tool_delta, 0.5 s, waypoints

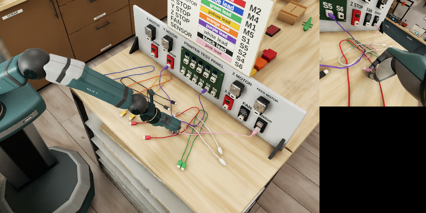R 47 994 664, 12 96 26, 91 -1 -41, 1, tips 14 35 124, 16 58 126, 7 44 66. Base. Camera 1009, -1 78 62, 100 1 0

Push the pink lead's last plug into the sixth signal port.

R499498505484539532499t503503499i501495499m500500501 B500500500
